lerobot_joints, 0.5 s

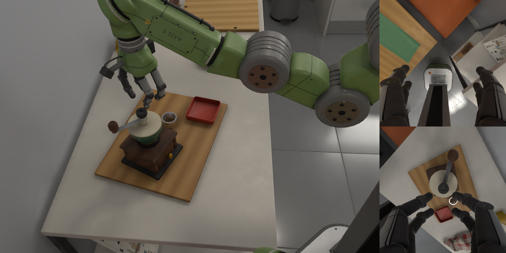R joints 51 21 79 18 104 165 134, 402 -593 250, 0 0 -100, 17 -99 0, 37, tips 18 -27 147, 18 27 147, -18 27 147, -18 -27 147. L joints -30 9 75 25 126 140 -113, 512 -57 147, 0 0 -100, 0 -100 0, 126, tips 18 74 147, 18 -74 147, -18 -74 147, -18 74 147. Torso joints 756. Base. Camera 644 -6 832, -35 -56 -76, -80 59 -7
{"right_j1.pos": 50.9, "right_j2.pos": 21.5, "right_j3.pos": 78.7, "right_j4.pos": 18.2, "right_j5.pos": 104.5, "right_j6.pos": 165.2, "right_j7.pos": 134.1, "right_grip.pos": 30, "right_thumb_x.pos": 18.4, "right_thumb_y.pos": -26.7, "right_thumb_z.pos": 146.7, "right_index_x.pos": 18.4, "right_index_y.pos": 26.6, "right_index_z.pos": 146.6, "right_middle_x.pos": -18.4, "right_middle_y.pos": 26.6, "right_middle_z.pos": 146.6, "right_ring_x.pos": -18.4, "right_ring_y.pos": -26.5, "right_ring_z.pos": 146.6, "left_j1.pos": -30.4, "left_j2.pos": 9.0, "left_j3.pos": 75.0, "left_j4.pos": 24.8, "left_j5.pos": 126.4, "left_j6.pos": 139.7, "left_j7.pos": -113.2, "left_grip.pos": 100, "left_thumb_x.pos": 18.4, "left_thumb_y.pos": 74.0, "left_thumb_z.pos": 146.6, "left_index_x.pos": 18.4, "left_index_y.pos": -74.1, "left_index_z.pos": 146.5, "left_middle_x.pos": -18.4, "left_middle_y.pos": -74.1, "left_middle_z.pos": 146.5, "left_ring_x.pos": -18.4, "left_ring_y.pos": 74.1, "left_ring_z.pos": 146.5, "t1.pos": 756.1, "forward.pos": 0.0, "left.pos": 0.0, "turn_left.pos": 0.0}

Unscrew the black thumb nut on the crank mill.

{"right_j1.pos": 50.8, "right_j2.pos": 20.5, "right_j3.pos": 76.5, "right_j4.pos": 20.6, "right_j5.pos": 107.2, "right_j6.pos": 162.3, "right_j7.pos": 136.9, "right_grip.pos": 30, "right_thumb_x.pos": 18.4, "right_thumb_y.pos": -26.7, "right_thumb_z.pos": 146.8, "right_index_x.pos": 18.4, "right_index_y.pos": 26.9, "right_index_z.pos": 147.2, "right_middle_x.pos": -18.4, "right_middle_y.pos": 26.9, "right_middle_z.pos": 147.2, "right_ring_x.pos": -18.4, "right_ring_y.pos": -26.8, "right_ring_z.pos": 147.2, "left_j1.pos": -30.4, "left_j2.pos": 8.9, "left_j3.pos": 74.7, "left_j4.pos": 25.1, "left_j5.pos": 126.6, "left_j6.pos": 139.3, "left_j7.pos": -112.9, "left_grip.pos": 100, "left_thumb_x.pos": 18.4, "left_thumb_y.pos": 74.0, "left_thumb_z.pos": 146.6, "left_index_x.pos": 18.4, "left_index_y.pos": -74.1, "left_index_z.pos": 146.5, "left_middle_x.pos": -18.4, "left_middle_y.pos": -74.1, "left_middle_z.pos": 146.5, "left_ring_x.pos": -18.4, "left_ring_y.pos": 74.1, "left_ring_z.pos": 146.5, "t1.pos": 758.2, "forward.pos": -0.1, "left.pos": 0.1, "turn_left.pos": 0.0}
